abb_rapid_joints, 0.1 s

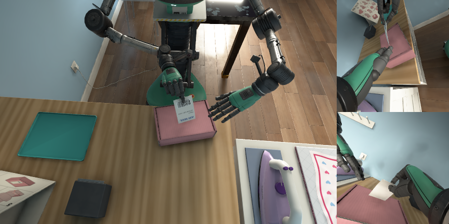R joints 58 33 -83 105 -33 -54 104, 573 25 974, 71 32 -63, 65 7 76, 0, tips 15 41 123, 17 51 125, 7 45 63, -10 43 56, -22 41 51. L joints 51 36 -30 72 76 -83 -55, 569 235 917, -2 3 -100, -36 93 4, 30, tips 55 -104 74, 27 -144 96, 4 -153 102, -18 -145 97, -40 -122 85. Torso joints 293. Base. Camera 941 2 1551, -47 -4 -88, -6 100 -2
T_ROB_R: MoveAbsJ [57.9,33.5,-83.1,104.8,-33.4,-53.7,103.8], vmax, fine, tool0;
T_ROB_R: g_MoveTo 0.0;
T_ROB_R: Set_thumb [15.4,41.2,123.0];
T_ROB_R: Set_index [16.8,51.4,124.7];
T_ROB_R: Set_middle [6.6,44.5,62.9];
T_ROB_R: Set_ring [-10.0,42.9,55.9];
T_ROB_R: Set_little [-21.6,41.4,50.6];
T_ROB_L: MoveAbsJ [50.8,35.6,-30.4,71.7,75.8,-83.3,-54.7], vmax, fine, tool0;
T_ROB_L: g_MoveTo 29.9;
T_ROB_L: Set_thumb [55.0,-103.7,74.4];
T_ROB_L: Set_index [26.9,-143.8,96.4];
T_ROB_L: Set_middle [4.4,-153.3,102.1];
T_ROB_L: Set_ring [-17.7,-144.6,97.2];
T_ROB_L: Set_little [-40.4,-122.4,85.4];
Set_torso [293.1];
Set_base [0.0,0.0,0.0];

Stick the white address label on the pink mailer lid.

T_ROB_R: MoveAbsJ [55.8,32.5,-83.3,102.5,-36.8,-52.9,105.9], vmax, fine, tool0;
T_ROB_R: Set_thumb [18.2,50.3,120.0];
T_ROB_R: Set_index [19.0,39.1,119.8];
T_ROB_R: Set_middle [6.6,44.6,63.0];
T_ROB_R: Set_ring [-10.1,43.2,55.6];
T_ROB_R: Set_little [-20.9,40.5,51.3];
T_ROB_L: MoveAbsJ [50.8,35.6,-30.4,71.6,75.8,-83.3,-54.7], vmax, fine, tool0;
T_ROB_L: g_MoveTo 29.3;
T_ROB_L: Set_thumb [55.3,-103.4,74.3];
T_ROB_L: Set_index [27.2,-143.7,97.1];
T_ROB_L: Set_middle [4.4,-153.0,102.4];
T_ROB_L: Set_ring [-17.7,-144.6,97.3];
Set_base [0.1,-0.1,0.0];
